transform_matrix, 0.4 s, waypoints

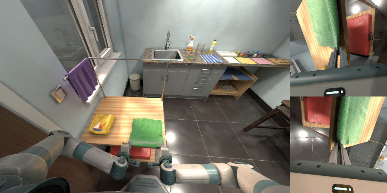R 385 -97 853, 68 0 -73, 73 0 68, 9. L 386 140 852, 67 0 -74, -74 1 -67, 8. Base. Head 4 45. Camera 135 6 1630, 70 5 -71, 7 -100 0
right matrix: 0.001 0.730 0.684 0.385 1.000 0.001 -0.002 -0.097 -0.002 0.684 -0.730 0.853; gripper: 0.009
left matrix: -0.006 -0.738 0.675 0.386 -1.000 0.006 -0.001 0.140 -0.003 -0.675 -0.738 0.852; gripper: 0.008
base: 0.000 0.000 0.000
head: 0.071 0.786

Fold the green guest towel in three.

right matrix: 0.004 0.832 0.555 0.408 1.000 -0.001 -0.005 -0.097 -0.004 0.555 -0.832 0.886; gripper: 0.005
left matrix: -0.006 -0.834 0.551 0.410 -1.000 0.008 0.001 0.141 -0.005 -0.551 -0.834 0.884; gripper: 0.005
head: 0.071 0.787
